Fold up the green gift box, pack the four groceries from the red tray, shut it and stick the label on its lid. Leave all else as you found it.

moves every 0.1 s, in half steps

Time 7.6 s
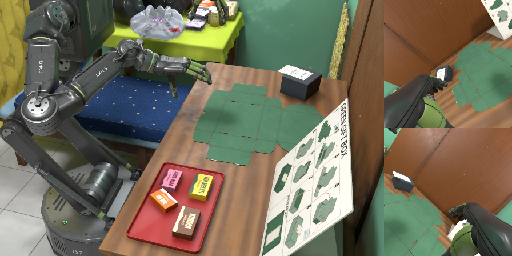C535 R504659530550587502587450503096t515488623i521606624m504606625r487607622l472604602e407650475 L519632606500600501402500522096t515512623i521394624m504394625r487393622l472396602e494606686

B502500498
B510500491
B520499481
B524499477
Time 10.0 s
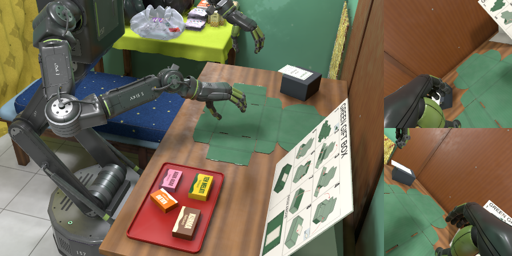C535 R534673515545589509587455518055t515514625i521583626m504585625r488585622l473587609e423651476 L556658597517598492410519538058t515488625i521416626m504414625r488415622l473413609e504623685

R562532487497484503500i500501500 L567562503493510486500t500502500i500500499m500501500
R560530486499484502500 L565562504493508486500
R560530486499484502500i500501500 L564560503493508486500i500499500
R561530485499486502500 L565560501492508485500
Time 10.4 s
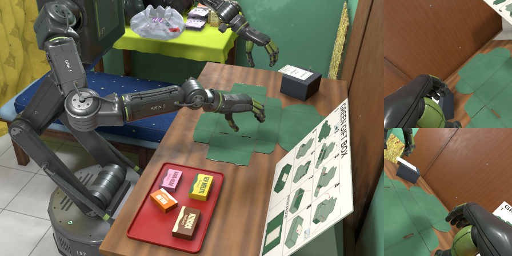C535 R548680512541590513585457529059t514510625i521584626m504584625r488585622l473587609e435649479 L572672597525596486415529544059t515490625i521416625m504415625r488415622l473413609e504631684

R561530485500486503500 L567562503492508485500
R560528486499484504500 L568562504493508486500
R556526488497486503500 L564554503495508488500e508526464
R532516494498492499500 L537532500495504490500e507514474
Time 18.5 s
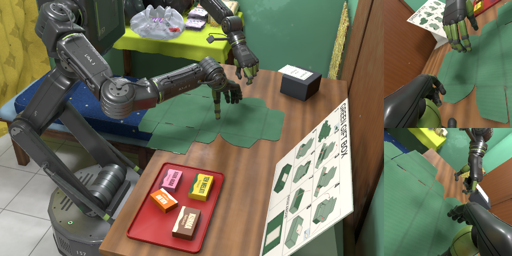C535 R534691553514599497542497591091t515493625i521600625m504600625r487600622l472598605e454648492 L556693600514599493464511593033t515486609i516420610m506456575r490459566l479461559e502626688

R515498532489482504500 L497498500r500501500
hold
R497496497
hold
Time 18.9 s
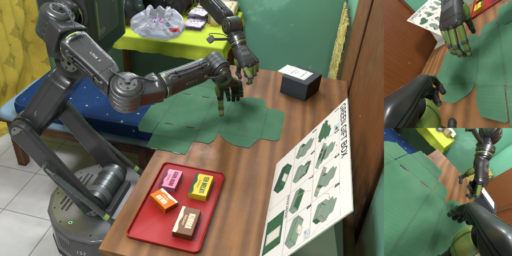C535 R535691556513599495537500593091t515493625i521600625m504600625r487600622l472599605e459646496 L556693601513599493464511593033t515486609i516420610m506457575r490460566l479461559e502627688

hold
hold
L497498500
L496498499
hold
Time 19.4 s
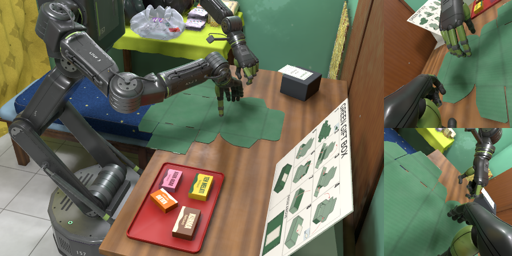C535 R535691556513599495537500593091t515493625i521600625m504600625r487600622l472599605e459646496 L556693601513599493464511593033t515486609i516420610m506457575r490460566l479461559e502627688

hold
hold
B497500500
B486500500
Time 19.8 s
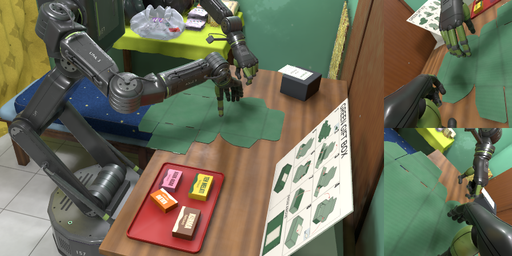C535 R535692556513599495537500593091t515493625i521600625m504600625r487600622l472599605e458646496 L555693601513599493464511593033t515486609i516420610m506457575r490460566l479461559e502627688

B470500500
B456500501
B448500501
B448501501
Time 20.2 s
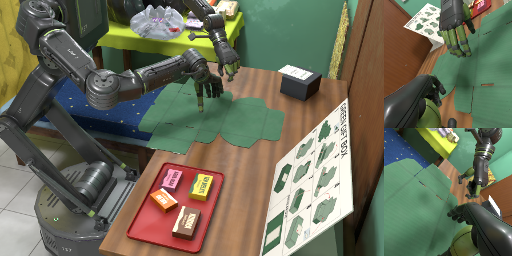C535 R515691562513599495537500593091t515493625i521600625m504600625r487600622l472599605e442646501 L535692607514599493464511593033t515486609i516420610m506457575r490460566l479461559e485626694

B456501500
R510506498 L508506497502500501500 B470500500
B486500500
L508504494
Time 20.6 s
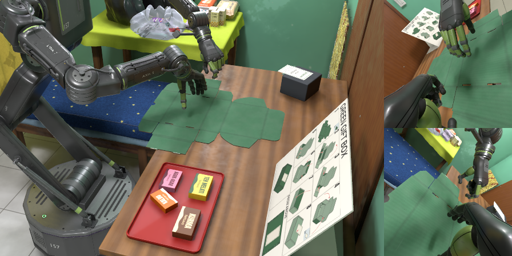C535 R504691566513599495537500593091t515493625i521600625m504600625r487600622l472599605e429646506 L525692610514599494464511593033t515486609i516420610m506457575r490460566l479461559e472627697

hold
hold
hold
hold
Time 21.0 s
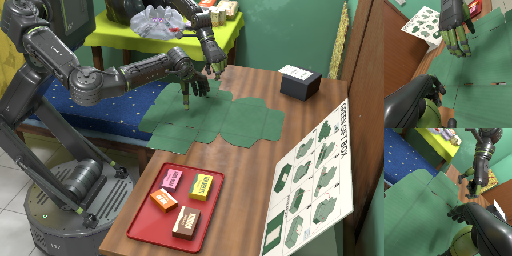C535 R506691565513599495537500593091t515493625i521600625m504600625r487600622l472599605e429646505 L526693610513599494464511593033t515486609i516420610m506457575r490460566l479461559e473626697

hold
hold
hold
hold
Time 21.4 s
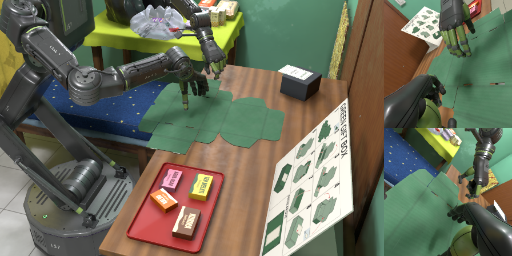C535 R505692565513599495537500593091t515493625i521600625m504600625r487600622l472599605e429646506 L526693610513599494464511593033t515486609i516420610m506457575r490460566l479461559e472626697

R495532496 L536502486
R493562496 L571508474
R492560493 L577516469501500498500
R494536492 L563524473
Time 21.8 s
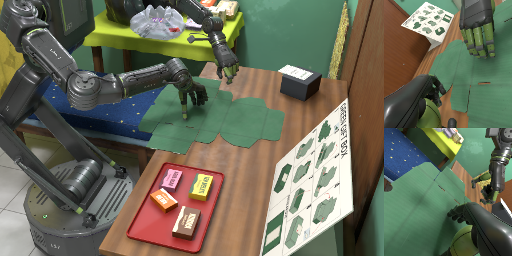C535 R505702564513599495537500593091t515493625i521600625m504600625r487600622l472599605e427651507 L539696605513599494464510593033t515486609i516420610m506457575r490460566l479461559e476631687

R492526491 L538534480
R491530492 L515540489
R491530492 L504538495
Rt501501500i500498500 L501530496
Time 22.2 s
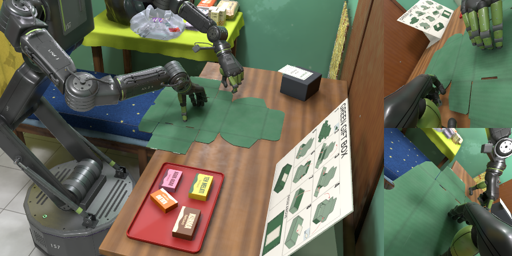C535 R504702564515599496537498593092t514493624i520601625m503601625r487600622l472599605e426652506 L543704603513599494464511593033t515486609i516420610m506457575r490460566l479461559e478637678

L500520494
Rm501499500 L501510496
Ri501497501
R494530492t502502500
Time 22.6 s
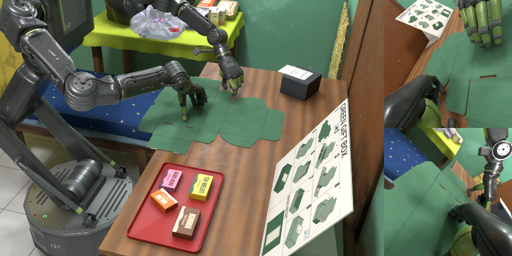C535 R504702564514599496537498593093t514493624i520601625m504601625r487600622l472599605e426652507 L543706602514599494464511593033t515486608i516420610m506457575r490460566l479461559e477639677

hold
Rt503502500i501496501
Rm501498501 L500502497
L497502492
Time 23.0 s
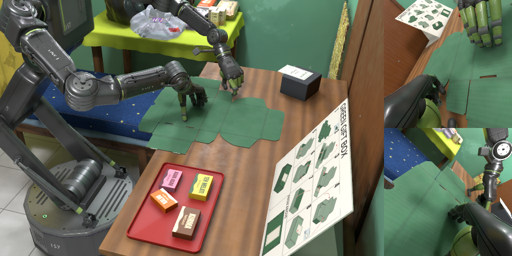C535 R504702564514599496537498593093t514493623i521601625m504601625r487600622l472599605e426652507 L543706602514599494464511593033t515486608i516420610m506457575r490460566l479461559e478639677

Ri501495502 L496502486e504492493
Rt503503502m500498501 L493502483
Rt503504502 L493502483
Ri501495501
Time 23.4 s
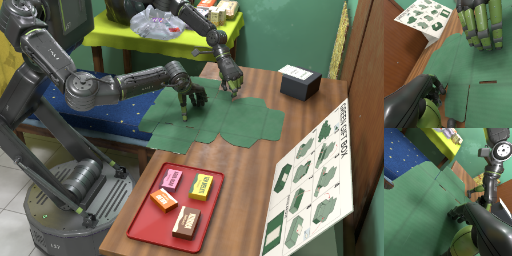C535 R505702564515599497537498593092t515493624i521600626m504600625r487600622l472599605e426652507 L542706599514599494464510593033t514486609i516420610m506457575r490460566l479461559e478638675

L497502495
Rt501505501i500497501 Lt502500501
Rt501510502i500495501m500497500
Rt501514502i500494501m500496500
Rm500496500 L498502493t503500501
Rt501513502 L497502492
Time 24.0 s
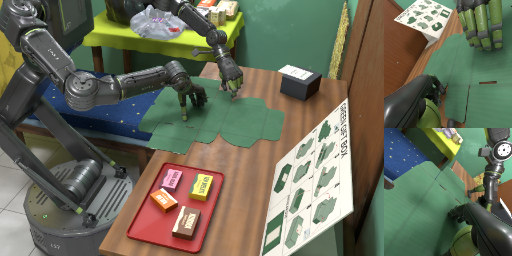C535 R504702564514599496537498593092t514494624i521601625m504600625r487600622l472599605e426652507 L542705599514599494464510593033t514487609i516420610m506457575r490460566l479461559e478637675

Rt501511502 L497498492
Rt501509501i500494501m500498500 L497492492t504499500
Rt501507501i500495501 L497484492497500500500
Rt501505501i500496501m500499500 L495478490494500498500t505498499
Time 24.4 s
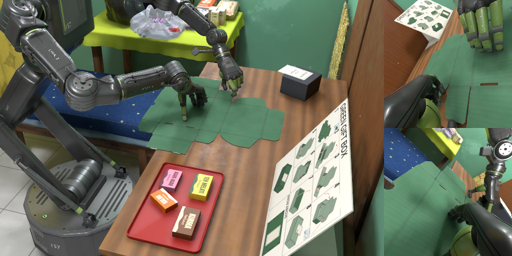C535 R504702564514599496537498593092t514493624i521601625m504599625r487600622l472599605e426652507 L542704599514599494464511593034t514488610i516420610m506457575r490460566l479461559e478637676

Rt501505501 L495472488490500496500t505498498
Rt501504501i500497501m500500501 L495466485487500497500t505497498
Rt501503501 L492462479486500495500t505497498
R494530492 L488462474484498494500t505497498
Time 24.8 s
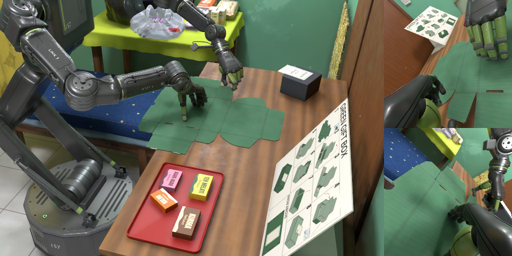C535 R504702564514599496537498593092t514493624i520601625m504599625r487600622l472599605e426652507 L542697598517597486465519592034t515488609i516420610m506457575r490460566l479461559e478636680

Rt501503501 L486464467483498495500t505497498
L488468465483500495500t504497499
Ri501498500 L486474458484500494500t503498500
L486482456488500495500
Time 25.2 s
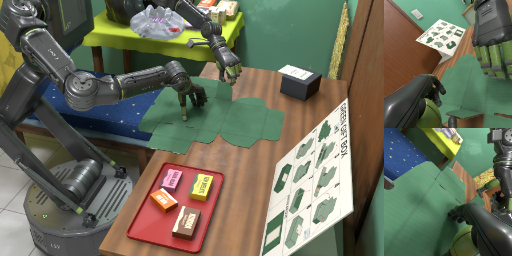C535 R504702564514599496537498593092t514493624i520601625m504599625r487600622l472599605e426652506 L540690590522594475466532588031t518484607i516420610m506457575r490460566l479461559e477636682

L486488453491500498500t501500501e508488485
L486494453t500500501e511486475
Rt501502500 L486504453500500500500t499500501e509490471
L487514454504500501500t498500501
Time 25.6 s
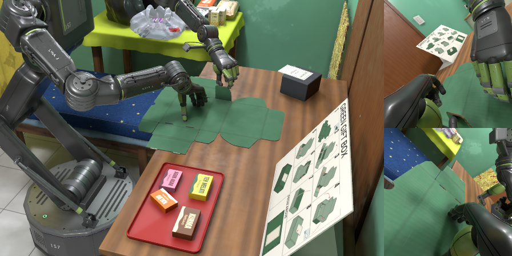C535 R504702564514599496537498593092t514493624i521602625m504599625r487600622l472599605e426652507 L536689580523593471466535587032t518485608i516420610m506457575r490460566l479461559e479634677

L490524460507500504500t498500501
Rt501502501 L492530464512500505500t498501500
L491540468517500507500
L494544473522500508500t499501500
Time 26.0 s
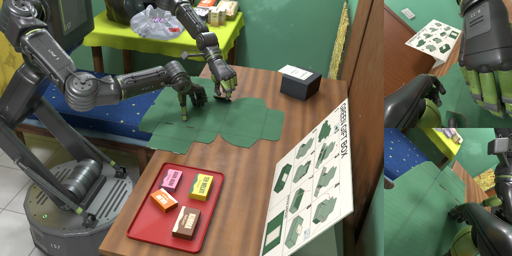C535 R504702564514599496537498593092t514493624i521601625m504599625r487600622l472599605e426652507 L534696573519596480465526590032t516485609i516420610m506457575r490460566l479461559e481634667

L496534483519500506500
L500520494510500504500
L503514500506500502500
L502506501504500501500
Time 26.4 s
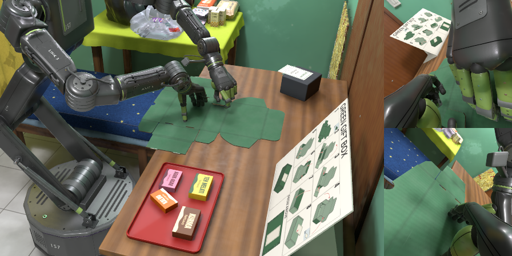C535 R504702564515599496537498593092t514493624i521602625m504599625r487600622l472599605e426652507 L534702571515598489464516592032t515486609i516420610m506457575r490460566l479461559e481635660

L502472510
L504434522496500499500e508460536
L504418535491500498500t500501500
L500424543490498496500
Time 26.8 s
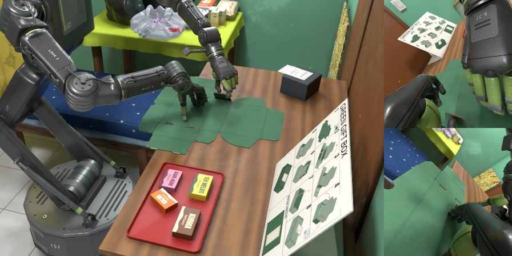C535 R505702564514599496537498593092t514493624i521602625m504599625r487600622l472599605e426652507 L534691576516598487464518592033t515486609i516420610m506457575r490460566l479461559e482628667

L486436549491496498500
L472448556493492502500t500499500
L460460561495488506500
L454470558496486507500e476474572
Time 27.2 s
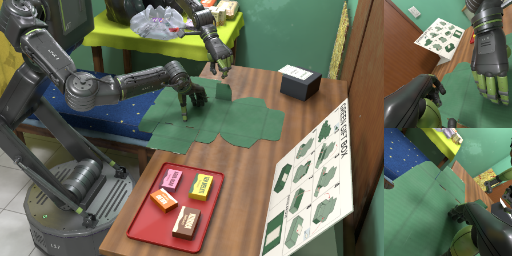C535 R504702564514599496537498593092t514493624i521601625m504599625r487600622l472599605e426652507 L529679588517597483458523588033t515486609i516420610m506457575r490460566l479461559e479622684

L468482536498490506500
hold
L498502496
hold
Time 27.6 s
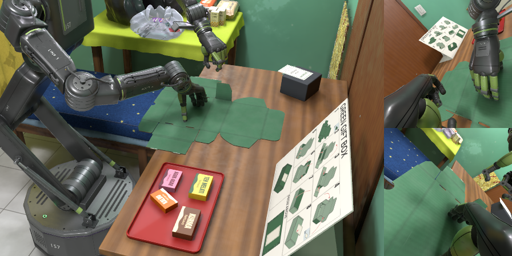C535 R504702564515599496537498593092t514493624i521601625m504599625r487600622l472599605e426652507 L525677593516597482454523586032t515486609i516420610m506457575r490460566l479461559e477620690

L500500497502500501500
hold
hold
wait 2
L503502497
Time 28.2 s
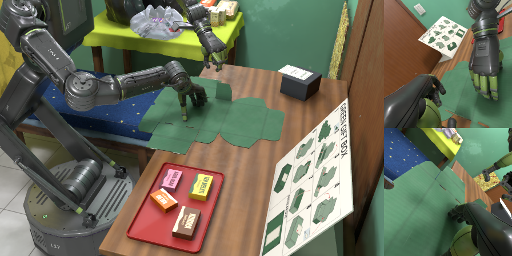C535 R504702564515599496537498593092t514493624i521601625m504599625r487600622l472599605e426652507 L525677593515597483454523586032t515486609i516420610m506457575r490460566l479461559e477620690

hold
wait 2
Lt500501501i500499502
Lt501505507i501494509m499499511
Lt503513513i502484514m499488532
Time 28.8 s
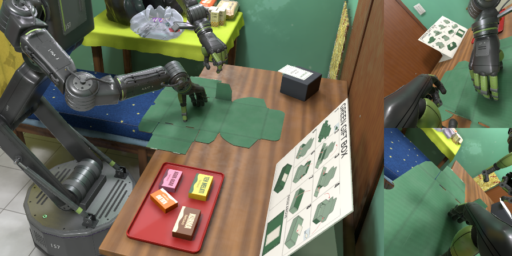C535 R504702564515599496537498593092t514493624i521601625m504599625r487600622l472599605e426652507 L525677593515597483454523586038t516489613i516415616m506457581r490460566l479461559e477620689

Lt499521513i504479512m499459547
Lt499520507i507483505m501446538
Lt499513502i504495501m501451518
Lt500505499i504498499m501472502
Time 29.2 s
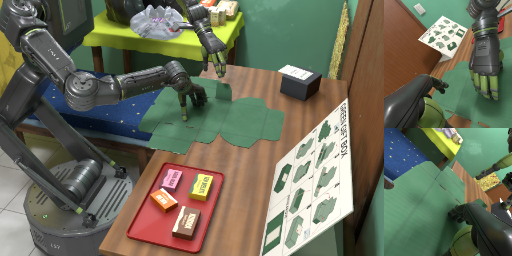C535 R504702564515599496537498593092t514493624i521601625m504599625r487600622l472599605e426652507 L525677593515597483454523586096t516511623i522399626m506401626r490460566l479461559e477620689

Lt500502499m501488499
hold
L481500507497494500500t499489501i501508499m500512500
L446502525492482501500t499483502m500512500
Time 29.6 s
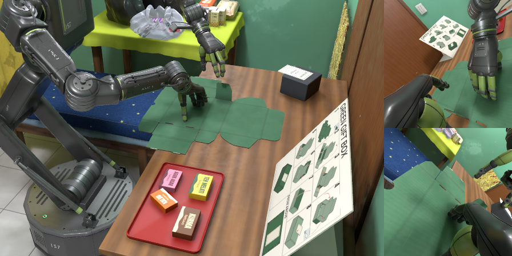C535 R505702564514599496537498593092t514493624i521601625m504599625r487600622l472599605e426652507 L522677594516597482451524584089t515506624i523403626m506401625r490460566l479461559e476620691

L420504534487474499500t500483501i500509499m500512500
L411508531486474495500t500488500i500510499m500512500
R495520496i500498501 L411518523484474491500t500492500i500505501m500506500r500500499
R502494510498500506500t501501500i500499501m500501500r500501500 L411528510482476484500t500498500i500503500m500502500r500499500e455574533
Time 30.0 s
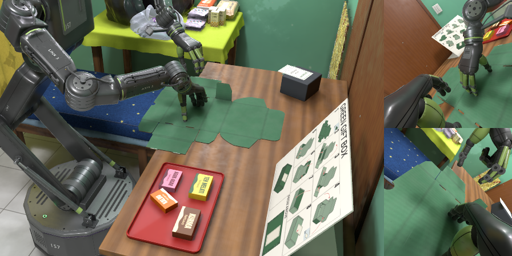C535 R504702564514599496537499593092t514493624i521601625m504599625r487600622l472599605e426652507 L504680601526593474437536568062t515490624i524413626m506413625r490460566l479461559e466632704

R512478529499500507500i500498501 L412532500480478480500t500492500i500504500m500503500e458580514
R523480555501500508500 L412534497482480479500t501480498i499511500m500510499r500499498l500499498e458586503
R521496555502500507500 L411536499480480477500t500498500i500502500m500502500r500501500l500499500e454590495
R505518528 L413538499480482477500t500508500m500499500r500501500l500500501e450590488
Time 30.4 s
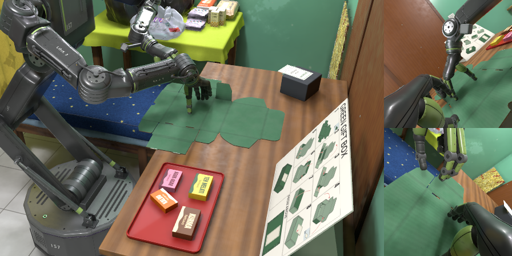C535 R509701573508600497537500593091t515494624i521600626m504600625r487601622l472599605e433650514 L489687600542584467434554553043t515478624i523420626m506419625r490459565l478461558e457651706

R494530498l500501500 L416544496481486476500e444588482
R491534486 L420554491481490473500t500507500m500499500e441580480
R489540485m500499501 L429562491481492470500e440572477
R492542485i501499500 L438568491483494471500e446564471
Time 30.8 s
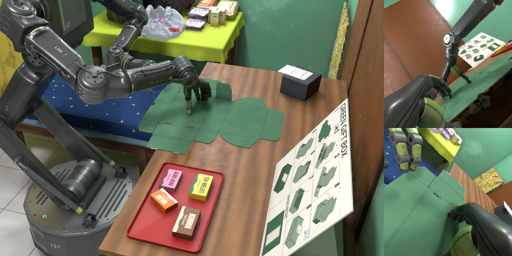C535 R508702574510599498538498593091t513494624i520601625m503601625r487601622l472600605e433652515 L470699600563566459444575536060t515491624i523416625m506416625r490460566l478461560e444668702

R492542485t502499500 L447574491484496473500e452558466
Rm501498501 L464580490487498478500e464550463
Rt503499500 L492578488490498484500e479538460
Ri502498500 L531562482495498490500
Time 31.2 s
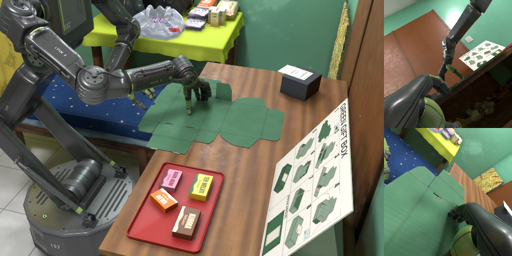C535 R508702574510599498538498593092t513494624i520601625m504601625r487601622l472600605e433652515 L465715598573551455456586527060t515491624i523416625m506416625r490460566l478461560e436679694

L548534481498500496500
Rt504499500i502498501m501498502 L533496489
Rm502498502 L519468493503500503500
L515454495505498507500m499494501
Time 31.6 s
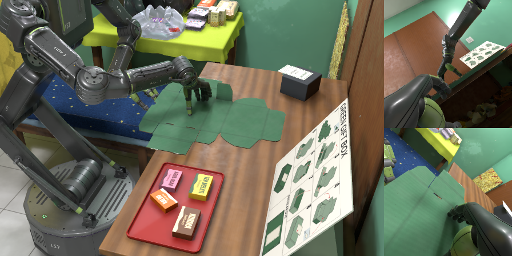C535 R509702574511599498538498592092t513494624i521601625m503601625r487601622l472600605e433652515 L469714596573550455457586527056t515491624i523416625m507423624r490460566l478461560e437679692

Rt505500501i502497501m503497502 L518446495508498512500m499491501
Rt506500501 L525440493511498518500m499489502e524474521
L533438492513498522500m499487502e532470518
Rt505499500i501498501m502498501l500501500 L542442489516500527500m499486502
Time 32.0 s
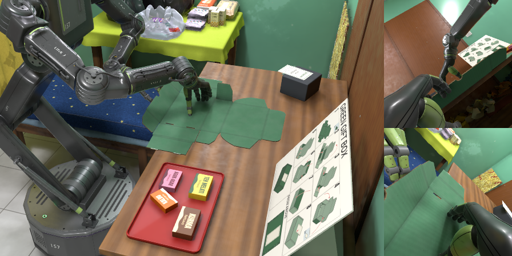C535 R509702574511599498538497592091t513494625i522600626m503601625r487601622l472600605e433652515 L472702595567563460446578532059t515491624i523416625m507417625r490460566l478461560e441675696

Rt503504501i500496501m501498500 L547452486517500529500m499489501
Rt502512502i499493501m501496500 L551460484517498529500
Rt502518503i499490502m501495501 L553472482517498529500
Rt502517503i500490502m501495501 L553484482516500527500
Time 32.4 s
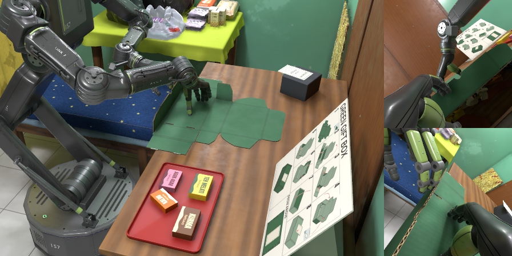C535 R508703574510599498538498593091t512495625i521601625m503601625r487601622l472599605e433652515 L481697593554578469432562539061t515491624i523416625m506413626r490460566l478461560e449670694

Rt503515503i500491502l500501500 L550498483514500526500m499496500e547472477
L549508484516498524500
Rt503517503i500490502m501494501 L542516486513498522500
Ri500489502m501493501 L530524489511498518500m500497501
